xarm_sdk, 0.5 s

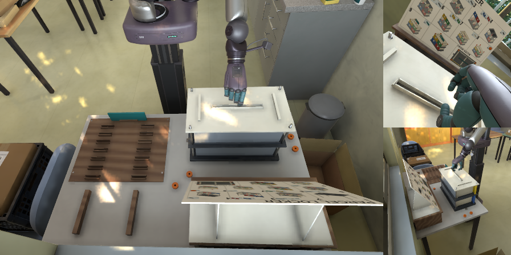R 354 335 285, 4 2 -100, 100 -2 4, 14, tips 17 26 106, 17 68 108, 6 43 74, -10 41 65, -22 40 59. Base. Camera 921 216 917, -57 -7 -82, -3 100 -6
arm.set_servo_cartesian([353.9, 335.5, 285.4, 177.8, -1.3, 88.6])
arm.set_gripper_position(128)
arm.move_thumb(16.8, 26.2, 106.3)
arm.move_index(17.1, 67.9, 107.6)
arm.move_middle(6.4, 43.5, 73.8)
arm.move_ring(-9.8, 41.0, 65.4)
arm.move_little(-21.7, 39.5, 59.0)
base.move(0.0, 0.0, 0.0)

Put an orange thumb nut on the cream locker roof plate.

arm.set_servo_cartesian([353.7, 335.7, 297.6, 177.8, -1.2, 88.7])
arm.set_gripper_position(133)
arm.move_thumb(17.8, 25.5, 107.3)
arm.move_index(17.1, 68.9, 109.6)
arm.move_middle(6.4, 43.5, 74.8)
arm.move_ring(-9.9, 40.6, 65.9)
arm.move_little(-21.5, 39.5, 58.7)
base.move(0.0, 0.1, 0.0)
